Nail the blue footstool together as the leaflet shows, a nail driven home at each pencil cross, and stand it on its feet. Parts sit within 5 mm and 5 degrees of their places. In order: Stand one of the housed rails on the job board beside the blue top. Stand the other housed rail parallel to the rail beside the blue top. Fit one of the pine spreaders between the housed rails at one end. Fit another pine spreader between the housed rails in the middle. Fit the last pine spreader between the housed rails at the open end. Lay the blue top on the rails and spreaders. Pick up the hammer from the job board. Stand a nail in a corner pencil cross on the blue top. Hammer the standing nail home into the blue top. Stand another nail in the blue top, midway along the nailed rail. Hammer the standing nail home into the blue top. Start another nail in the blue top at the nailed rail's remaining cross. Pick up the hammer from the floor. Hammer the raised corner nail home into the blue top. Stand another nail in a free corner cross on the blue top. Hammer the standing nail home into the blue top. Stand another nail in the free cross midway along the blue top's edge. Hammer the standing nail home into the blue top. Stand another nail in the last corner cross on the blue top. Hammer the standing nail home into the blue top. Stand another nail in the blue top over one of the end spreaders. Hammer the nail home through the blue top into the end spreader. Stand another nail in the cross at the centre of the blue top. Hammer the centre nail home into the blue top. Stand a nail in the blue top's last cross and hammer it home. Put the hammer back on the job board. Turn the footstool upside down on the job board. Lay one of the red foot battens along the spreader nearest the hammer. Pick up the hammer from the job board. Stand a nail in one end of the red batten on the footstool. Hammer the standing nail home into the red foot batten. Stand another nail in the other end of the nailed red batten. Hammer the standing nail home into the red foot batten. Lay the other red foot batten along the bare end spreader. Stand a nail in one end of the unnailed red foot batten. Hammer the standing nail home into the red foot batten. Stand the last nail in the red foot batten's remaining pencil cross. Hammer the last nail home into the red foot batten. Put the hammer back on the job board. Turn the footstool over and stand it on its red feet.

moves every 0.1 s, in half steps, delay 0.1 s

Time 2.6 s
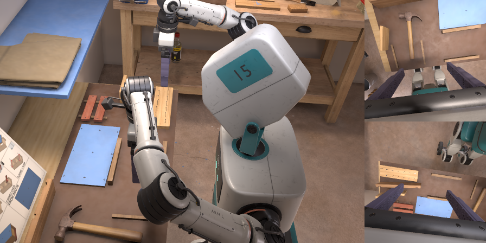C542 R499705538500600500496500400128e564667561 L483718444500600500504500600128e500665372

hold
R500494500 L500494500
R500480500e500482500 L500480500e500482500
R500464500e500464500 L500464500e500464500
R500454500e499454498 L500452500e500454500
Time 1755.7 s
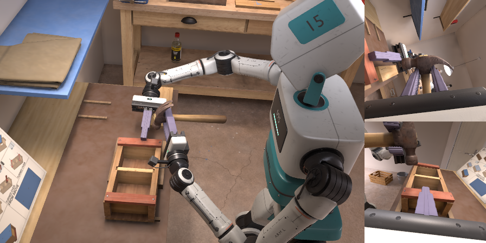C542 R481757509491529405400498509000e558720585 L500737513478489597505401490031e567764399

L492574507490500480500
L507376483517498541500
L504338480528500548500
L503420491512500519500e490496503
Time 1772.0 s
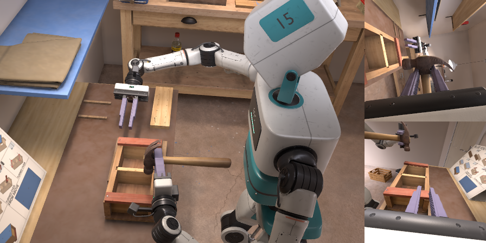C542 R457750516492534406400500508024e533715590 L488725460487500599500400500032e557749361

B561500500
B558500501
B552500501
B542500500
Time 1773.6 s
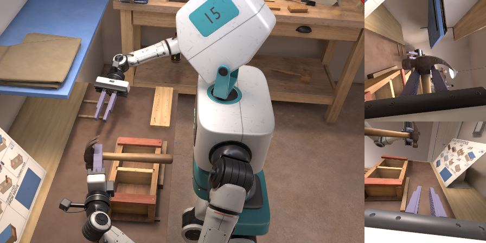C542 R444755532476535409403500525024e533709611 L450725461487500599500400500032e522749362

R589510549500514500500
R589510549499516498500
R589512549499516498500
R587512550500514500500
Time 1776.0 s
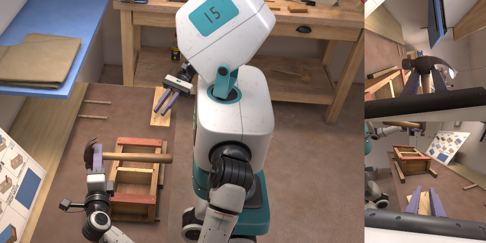C542 R493769560449534421416500554024e584698606 L450725461487500599500400500032e522750362

Re537550478
Re534550476
Re531554473
Re530560469
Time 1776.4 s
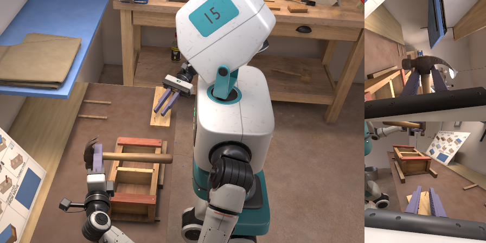C542 R493769560449534421416500554024e592709601 L450725461487500599500400500032e522749362

Re524558469
Re519558469
Re518564463
Re513566460
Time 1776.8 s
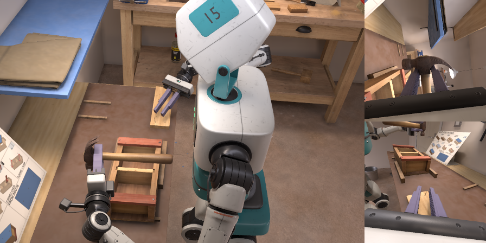C542 R493769560449534421416500554024e596723593 L450725461487500599500400500032e522749362

Re506568458
Re501570456
Re494570454
Re489560459
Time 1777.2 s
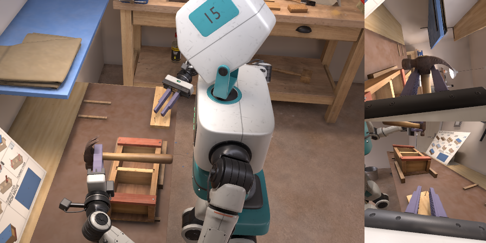C542 R493769560449534421416500554024e596738584 L450725461487500599500400500032e522749362

hold
hold
hold
R492516494502500499493e497494509
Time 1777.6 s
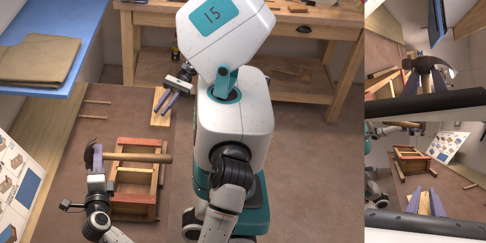C542 R493769560449534421416500554024e595742581 L450725461487500599500400500032e522749362

R484530490502500499491e493488519
R483528486e493488519
R486518483e493492513
R494510489e497496505
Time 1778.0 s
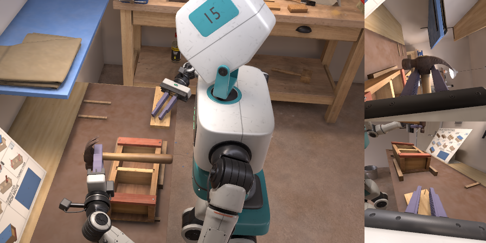C542 R490774558449535421416500554024e594740585 L450725461487500599500400500032e522749362

Re501498502
R500500500
R500498500501500502485
R500500500
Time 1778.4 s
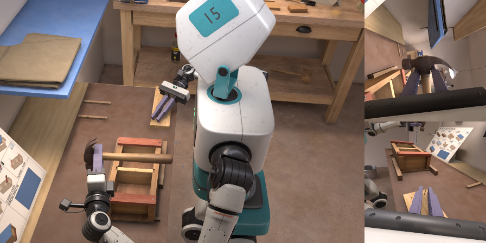C542 R489775557449535421416500554006e594740585 L450725461487500599500400500032e522750362

R500500500
hold
hold
hold
R502496499497500499500e500492506 L507498521500504500500
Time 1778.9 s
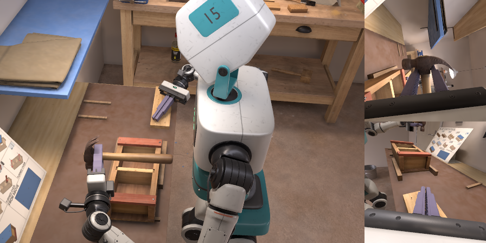C542 R489775557449535421416499554003e594740585 L450725461487500599500400500032e522750362

R502490499e502482512 L515500546500506500500
R503476501e505470517 L522500569500508500500
R502458499e508456525 L529502583500512500500
R496438495e508444531 L531502591500512500500
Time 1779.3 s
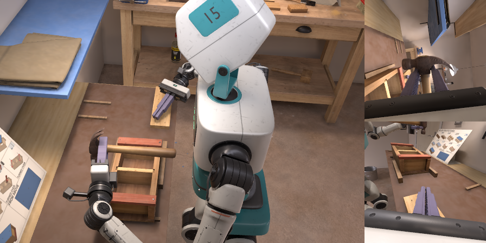C542 R490770557449534421416500554003e595733589 L454725475494500600500400500032e516752368

R492426488e506438532 L532504593500512500500
R487420479 L532502593502514499500
R480422469 L532502593502514499500
R467448448 L530502593500512500500
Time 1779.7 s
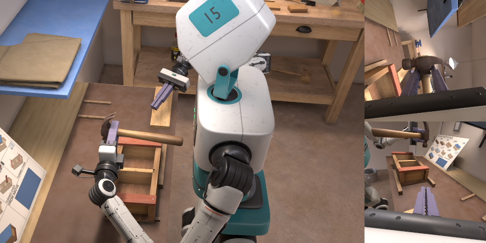C542 R487753552449535421416500554003e595723594 L461726495504500600500400500032e508755379

R456478426 L528502588500512500500
R449496418e448496535 L523502572500510500500
R449502418e436482543 L517502553500506500500
R459502429e433462546 L511500528
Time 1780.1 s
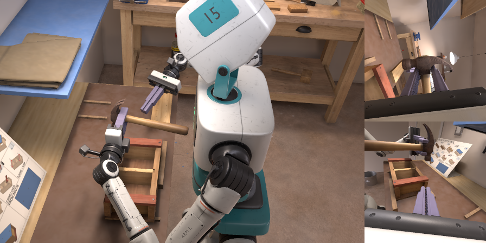C542 R476750535450534421416501554003e583720603 L466727512512500599500400500032e501757390

R469502449e441460538 L505498509
R483502472e464478520
Re487492506
hold
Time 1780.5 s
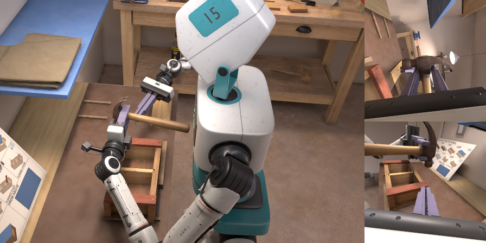C542 R472751528449534421416500554003e575714608 L467727513512500599500400500032e501757391

hold
R491502484500500500505e476484512
R480504469e444466522
R468504453e417454529
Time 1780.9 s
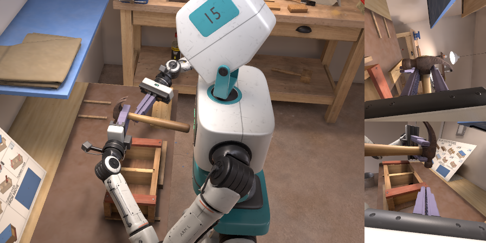C542 R470751525449534421416500554003e569710611 L467727513512500599500400500032e501757391

R464502446e398450524
R465502450e402454514
R471504461
R475504468
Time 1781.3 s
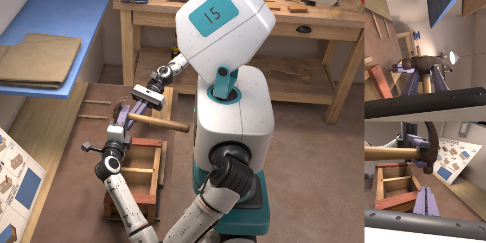C542 R462751514450534421416501554003e548700614 L467727513511500599500400500032e501757391

R478508471
R484508476
R494504487
R499502498
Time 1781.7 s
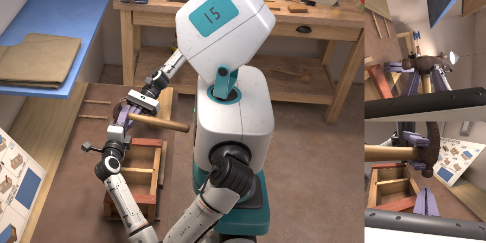C542 R459753509449534421416500554003e539699613 L467727513512500599500400500032e501757391

R501504502
R501506502
R501510502
R501514502
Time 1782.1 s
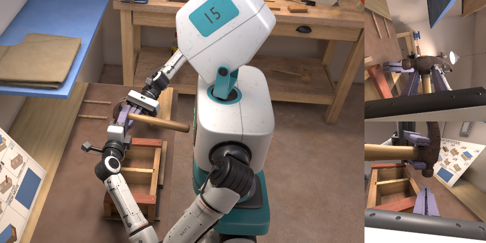C542 R459753509449533420416500554003e539700613 L467727513512500599500400500032e501757391

R501518502
R501520502
R501522502504500499505
R500522500
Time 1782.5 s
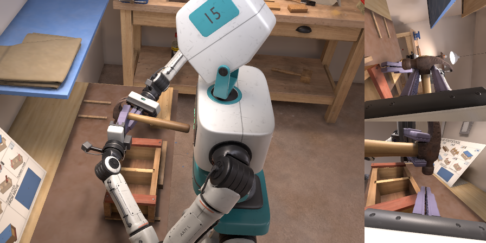C542 R459756510449533421416500554002e539701613 L467727513512500599500400500032e501757391

R500516500501500497505
R500518500501502497500
R502512499
R503514501
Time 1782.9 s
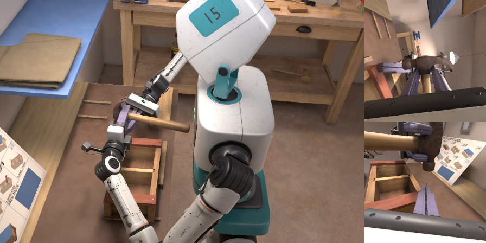C542 R459757510449533421416500554002e539702613 L467727513512500599500400500032e501757391

hold
hold
hold
hold
L496442487528502514500
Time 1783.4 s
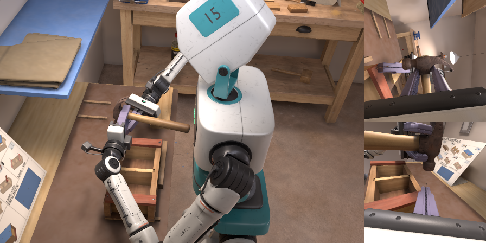C542 R459757510449533421416499554002e539703613 L467727513512500599500400500032e501757391

L494394475550504526500
L496420480538502520500
L497494497509500501500
L490638520465500469500
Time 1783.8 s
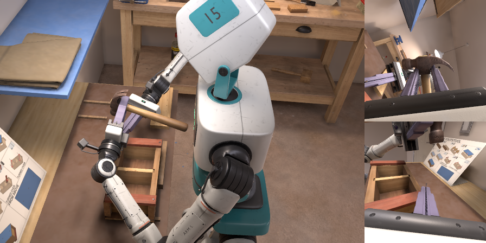C542 R459757510449533421416499554002e539703613 L466715509514479597511403477032e505762397

R500514500 L484726530440500450500
L495548506488500489500
L512330477544498539500e492502521
L512320477546498538500e488500523
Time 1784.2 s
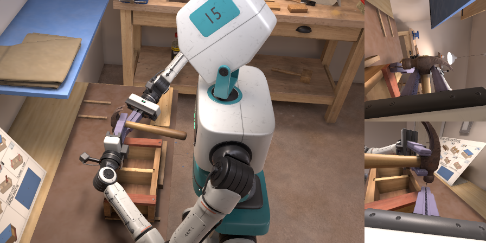C542 R459757510449532421416500554002e539703613 L465722510513484598506402483032e505762395

L506450492511500509500e494498506
L487634519468500470500e508498479
L480728529442500449500
L495548504488500489500
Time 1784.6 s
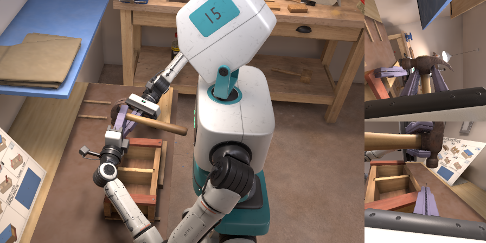C542 R459757510449533421416499554002e539703613 L464738513512497599492400498032e505761393

L512340477537500537500
L509380489519500526500
L501532508473500494500
L493572511472498484500
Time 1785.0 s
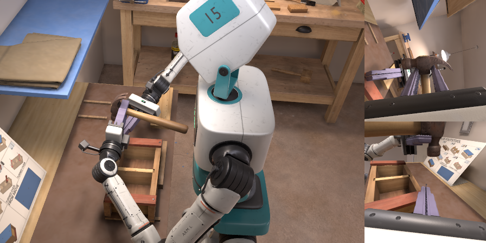C542 R459757509449533421416499554002e539703613 L465725511513495599503400495032e502758392

hold
L500500500
hold
Le494492494
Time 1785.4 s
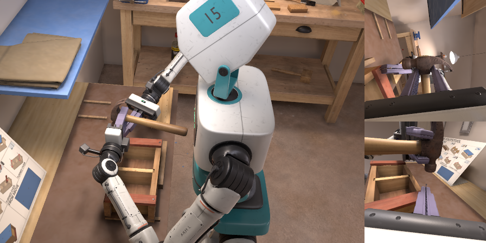C542 R459757509449533421416499554002e539703613 L465729512512500599500400499032e501758391

L500498500e483476478
Le473462467
Le470454464
Le471452467
